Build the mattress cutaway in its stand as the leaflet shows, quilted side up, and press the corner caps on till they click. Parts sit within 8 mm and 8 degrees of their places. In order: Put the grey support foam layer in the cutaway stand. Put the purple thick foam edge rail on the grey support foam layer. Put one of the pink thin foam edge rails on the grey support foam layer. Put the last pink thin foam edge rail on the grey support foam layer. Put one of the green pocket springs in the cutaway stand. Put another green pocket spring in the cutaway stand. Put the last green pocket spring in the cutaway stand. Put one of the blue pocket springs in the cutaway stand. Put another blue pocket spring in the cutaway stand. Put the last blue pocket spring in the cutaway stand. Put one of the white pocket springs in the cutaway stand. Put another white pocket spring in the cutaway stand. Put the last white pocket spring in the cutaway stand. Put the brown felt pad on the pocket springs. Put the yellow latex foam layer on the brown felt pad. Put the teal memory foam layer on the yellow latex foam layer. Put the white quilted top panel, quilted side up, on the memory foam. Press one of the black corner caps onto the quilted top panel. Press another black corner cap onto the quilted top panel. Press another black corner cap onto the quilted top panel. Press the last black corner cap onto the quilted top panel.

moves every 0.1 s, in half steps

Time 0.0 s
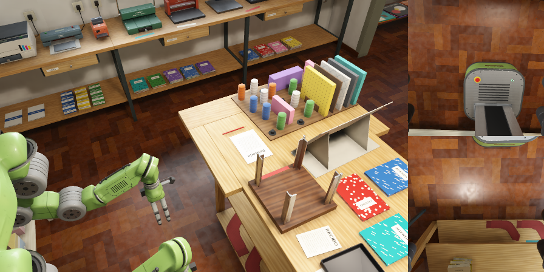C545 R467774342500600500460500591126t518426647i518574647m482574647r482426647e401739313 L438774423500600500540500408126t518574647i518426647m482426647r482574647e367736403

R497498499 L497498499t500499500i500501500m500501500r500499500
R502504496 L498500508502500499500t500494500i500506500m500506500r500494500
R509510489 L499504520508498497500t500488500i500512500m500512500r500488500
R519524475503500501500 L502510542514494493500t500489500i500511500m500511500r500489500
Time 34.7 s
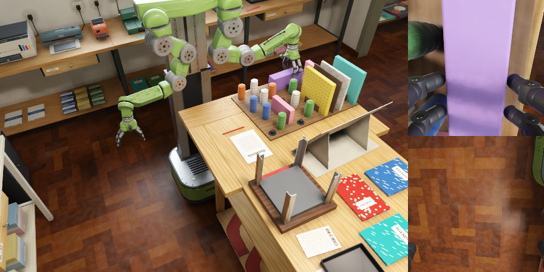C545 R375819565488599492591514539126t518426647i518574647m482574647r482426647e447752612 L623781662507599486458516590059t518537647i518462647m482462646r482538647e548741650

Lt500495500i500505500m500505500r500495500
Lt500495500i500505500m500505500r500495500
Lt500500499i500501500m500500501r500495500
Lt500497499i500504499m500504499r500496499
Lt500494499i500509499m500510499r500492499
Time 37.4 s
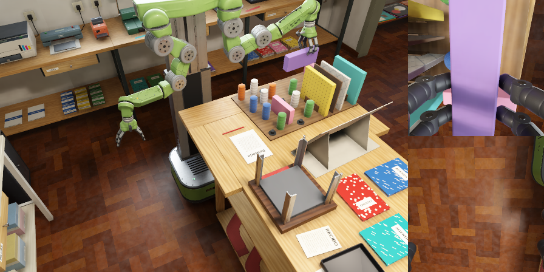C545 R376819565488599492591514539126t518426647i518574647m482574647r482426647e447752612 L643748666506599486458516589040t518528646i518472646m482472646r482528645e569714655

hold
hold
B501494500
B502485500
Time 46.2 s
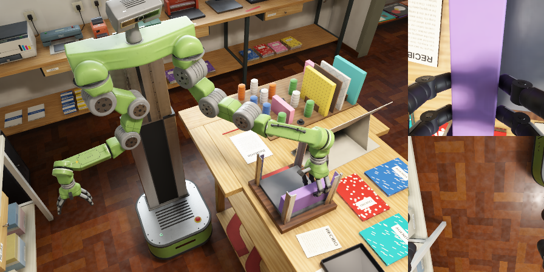C545 R325819457488599492591514539126t518426647i518574647m482574647r482426647e397752504 L598770434507599484461517590039t518528645i518472645m482472646r482528646e533718491

Lr500493498
hold
hold
hold
hold
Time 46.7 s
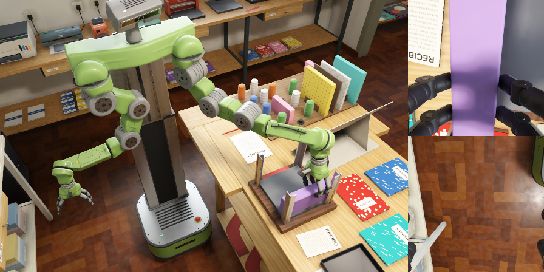C545 R325819457488599492591514539126t518426647i518574647m482574647r482426647e397752504 L598771433507598484461517590039t518528645i518472645m482472646r482527646e533717490

L497498502
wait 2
Lt500497499i500505499m500504500r500495499
Lt500499500i500502500m500501500r500498500
Lt500501500i500499500m500499500r500501500
Lt500501500i500499500m500499500r500501500
Lt500502500i500498500m500498500r500502500
Lt500502500i500498500m500498500r500502500
Lt500506500i500494500m500494500r500506500
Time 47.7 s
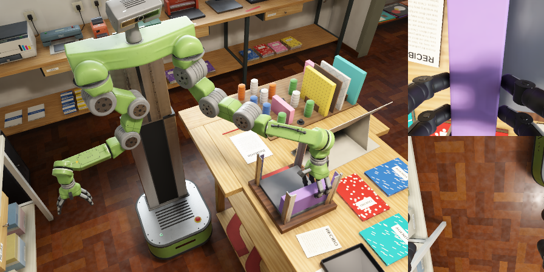C545 R325819457488599492591514539126t518426647i518574647m482574647r482426647e397752504 L598771434507598484461517590046t518531645i518469646m482469646r482531646e533717490

Lt500509500i500492500m500492500r500510500
Lt500507501i500493501r500508501
hold
Lm500498501
Li500499500
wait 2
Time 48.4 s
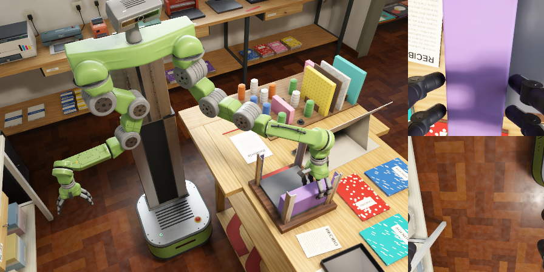C545 R325819457488599492591514539126t518426647i518574647m482574647r482426647e397752504 L598771434507598484461517590063t518540646i518461647m482461647r482540647e533717490

L498486501i500501500r500499500
L497470502t500496500i500506499m500506499r500494499
L496448505500504500500t500498500i500502500m500502500r500498500
L496432512502508499500t500498500i500503500m500503500r500497500
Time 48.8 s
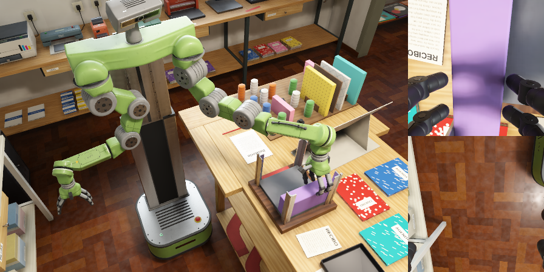C545 R325819457488599492591514539126t518426647i518574647m482574647r482426647e397752504 L598764434507598484462517591057t518537646i518464646m482464647r482537647e533715490

L495422535504516499500t500494499i500508499m500508499r500492499
L493424561504524499500t500499500i500502500m500502500r500498500
L493432582504528499500i500498500m500499500r500501500
L492438595506528498500t500502501i500496501e495490542
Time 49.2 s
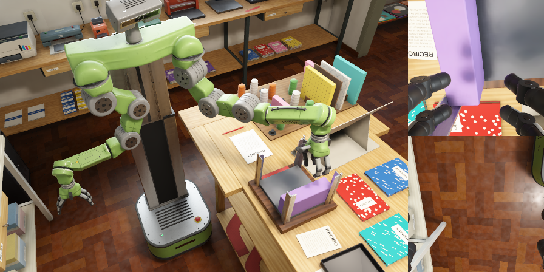C545 R325819457488599492591514539126t518426647i518574647m482574647r482426647e397752504 L597749447506599486478515596053t518536646i518466646m482466646r482534646e532710495

L493446604507526500500e496490544
L495452605507528500500
L496462607507528500500
L495470610508528502500
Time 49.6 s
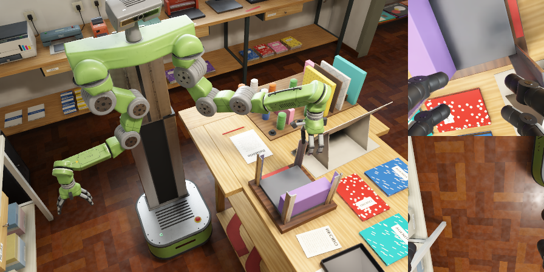C545 R325819457488599492591514539126t518426647i518574647m482574647r482426647e397751504 L596740468505599489497512599055t518536647i518465647m482465646r482535646e530709506

L499478612508528502500
L500486614506528501500
L503498614506528501500
L504506616506528501500
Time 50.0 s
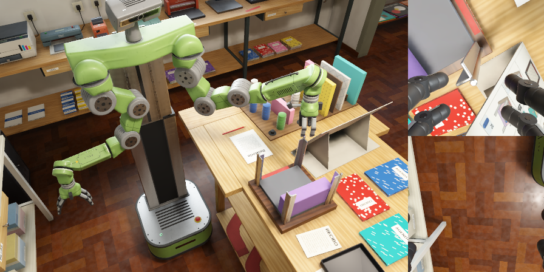C545 R325819457488599492591514539126t518426647i518574647m482574647r482426647e397752504 L597738491503600491517508598055t518536647i518464647m482465646r482535646e528707516

L506514615504528502500
L505518613504528502500
L504520611504528502500
L502520613503528501500
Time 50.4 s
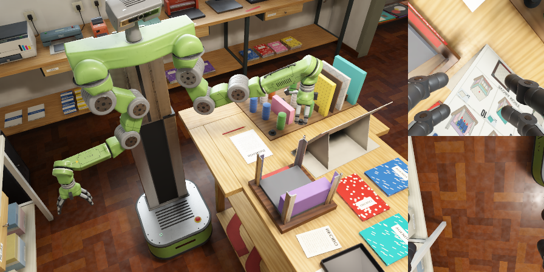C545 R325819457488599492591514539126t518426647i518574647m482574647r482426647e397752504 L598742514501600493536507593055t518536647i518464647m482465646r482535646e527708527

L499524612504528502500
L498524610504528502500
L498526610504528502500
L497528609504528499500
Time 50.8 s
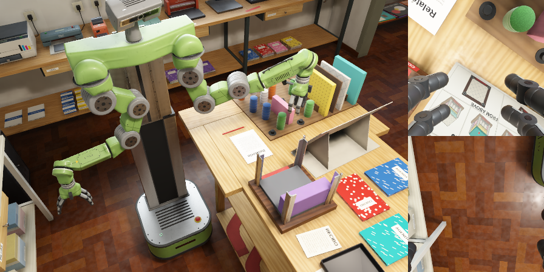C545 R325819457488599492591514539126t518426647i518574647m482574647r482426647e397752504 L598748537498600494554506584055t518536647i518464647m482465646r482535646e527711536

L496530607504526499500e501522540
L495532605504526499500e500520539
L493532607503528498500e497514541
L493534607503530498500e495514539
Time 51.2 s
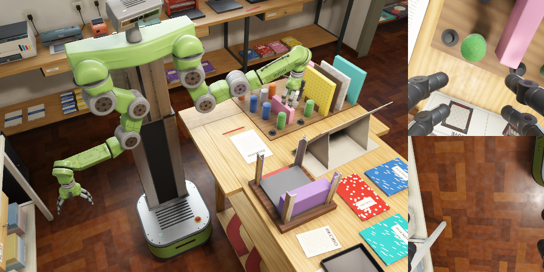C545 R325819457488599492591514539126t518426647i518574647m482574647r482426647e397752504 L597755559498600497570504572055t518536647i518464647m482465646r482535646e527715545

L492536605503530498500e497516538
Re500502500 L491542601503530498500e498524540
L490546592504530495500
L493546578504528495500
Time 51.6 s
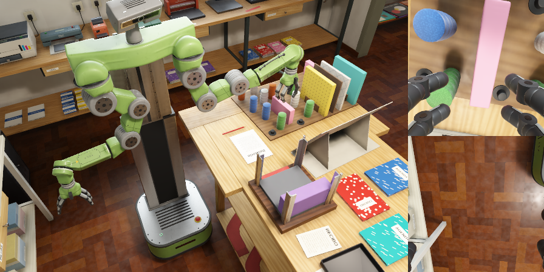C545 R325819457488599492591514539126t518426647i518574647m482574647r482426647e397752504 L596764579499600498583502555055t518536647i518464647m482465646r482535646e527719553

L495540549503522498500
L496528522503516498500
L498514504
hold
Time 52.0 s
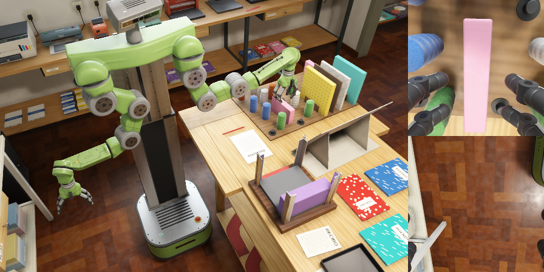C545 R325819457488599492591514539126t518426647i518574647m482574647r482426647e397752504 L595769584499600500588501547055t518536647i518464647m482465646r482535646e527725556

hold
hold
hold
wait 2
L499500498
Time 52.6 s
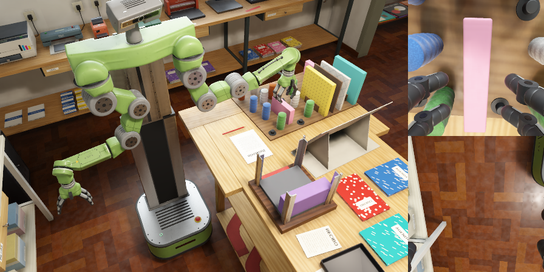C545 R325819457488599492591514539126t518426647i518574647m482574647r482426647e397752504 L595769584500600500588500547055t518536647i518464647m482465646r482535646e527725556

hold
hold
hold
Re500488500 L499510498t500495500i500505500m500505500r500495500
L499524498
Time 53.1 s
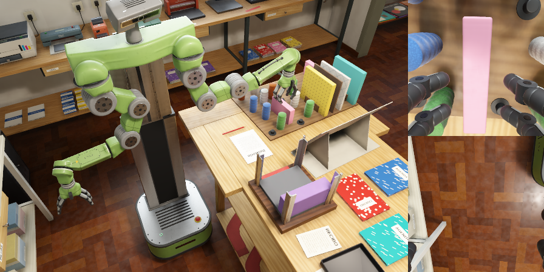C545 R325819457488599492591514539126t518426647i518574647m482574647r482426647e397752504 L596771584500600500588500547051t518533647i518467647m482467646r482533646e527726556

L497542499t500495500i500505500m500505500r500495500
L497550499t500494500i500505500m500505500r500495500
L498542501t500494500i500505500m500505500r500495500
L498528501t500494500i500505500m500505500r500495500
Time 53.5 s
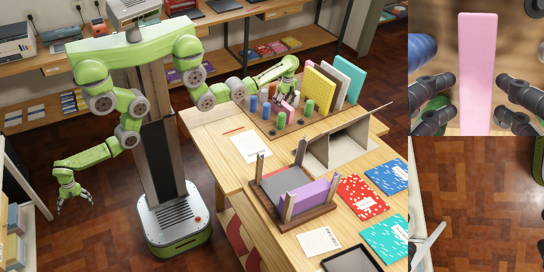C545 R325819457488599492591514539126t518426647i518574647m482574647r482426647e397751504 L596780584499600500588501547037t518526647i518473647m482473646r482527646e526730555

L497514499t500494500i500505500m500505500r500495500
Lt500494500i500505500m500505500r500495500
Lt500494500i500505500m500505500r500495500
Lt500500499i500501499m500499500r500495500
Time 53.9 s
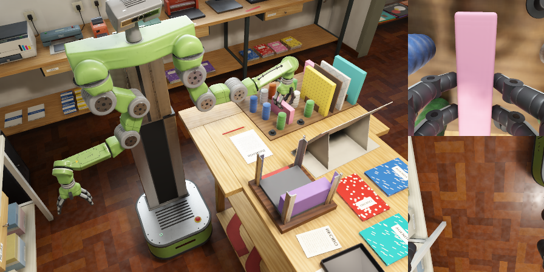C545 R325819457488599492591514539126t518426647i518574647m482574647r482426647e397751504 L596781584500600500588500547029t518521647i518476647m482476647r482522647e526732555

Lt500497498i500504498m500503499r500498499
Lt500493497i500509497m500509497r500494498
Lt500490497i500514496m500514496r500490496
Lt500490497i500514496m500514496r500488496
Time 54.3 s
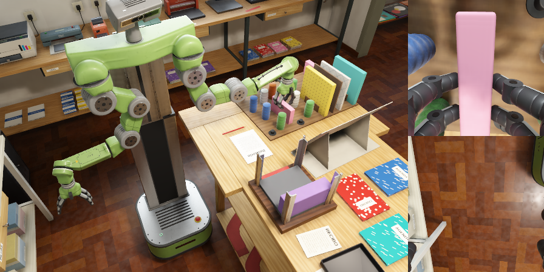C545 R325819457488599492591514539126t518426647i518574647m482574647r482426647e397751504 L596781584500600500588500547025t518520646i518479646m482479646r482521646e526732555

L497496499
L499484498m500511497
L499468498501500497500
L503442491498498494500m500509497
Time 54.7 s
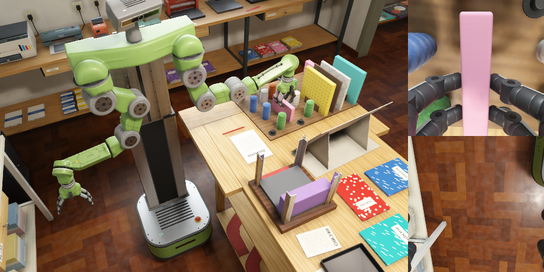C545 R325819457488599492591514539126t518426647i518574647m482574647r482426647e397751504 L596777584501600500588499547020t518518646i518481645m482482646r482518645e526730555

L506420477495498493500
L512408458494498495500
L515408441494498495500
L518414427493498493500
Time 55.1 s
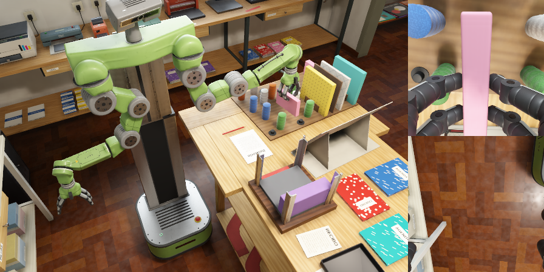C545 R325819457488599492591514539126t518426647i518574647m482574647r482426647e397751504 L599759575506600497587496549019t518517645i518482645m482482645r482518645e526721553

L517420418491498494500
L516426414491500494500
L514428411491500494500
L512432407492498496500
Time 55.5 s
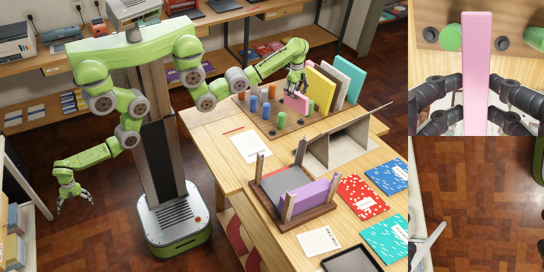C545 R325819457488599492591514539126t518426647i518574647m482574647r482426647e397751504 L603744556511599491586495550019t518517645i518482645m482482645r482518645e526711547

L508436405492498496500e503462469
L507438403492498496500e505472468
L504440403492500496500e506476467
L503440401492500496500e508478466
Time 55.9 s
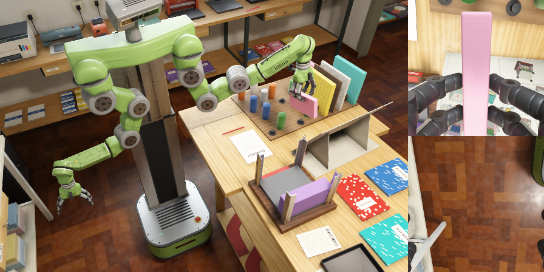C545 R325819457488599492591514539126t518426647i518574647m482574647r482426647e397750504 L605732536514598487586495551019t518517645i518482645m482482645r482518645e527705540

L500442401492500496500
L497448400492498496500
L495450397492498496500e503478462
L489452396492500496500e503484459
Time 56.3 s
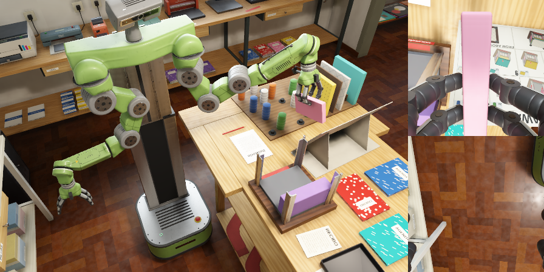C545 R325819457488599492591514539126t518426647i518574647m482574647r482426647e397750504 L605721515517597482585495553019t518517645i518482645m482482645r482518645e527700532

L484458395493500497500e502486457
L478466394e498490455
L473476393e493492451
Re500506500 L465486393e486492451
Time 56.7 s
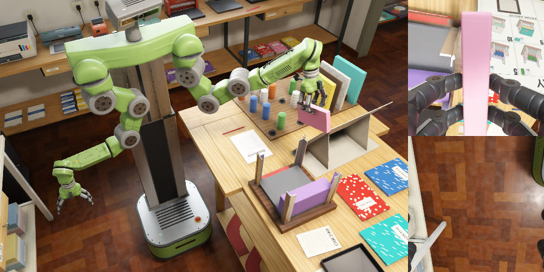C545 R325819457488599492591514539126t518426647i518574647m482574647r482426647e397750504 L602716496518596481585495553019t518517645i518482645m482482645r482518645e527697522

L458496396501500502500
L451514400503502505500
L450528406506502505500
L455554424511504509500
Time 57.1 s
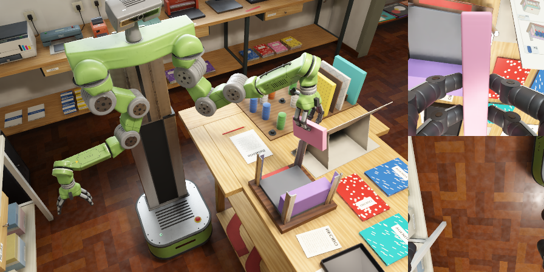C545 R325819457488599492591514539126t518426647i518574647m482574647r482426647e397751504 L592720472515598484585495552019t518517645i518482645m482482645r482518645e523697512

L466574443513508513500
L482594464515510514500
L494606477516510513500
L504612488514510510500
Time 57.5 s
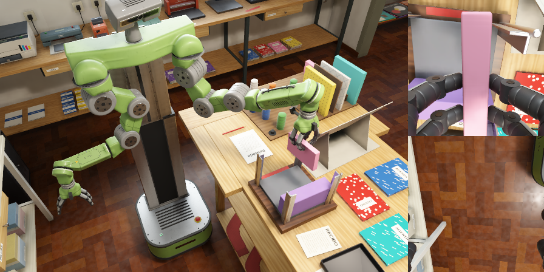C545 R325819457488599492591514539126t518426647i518574647m482574647r482426647e397751504 L588740465504600495589498546019t518517645i518482645m482482645r482518645e524704505

L509610489510508508500
L510604490508508504500
L510592490504506502500
L505568494500504500500
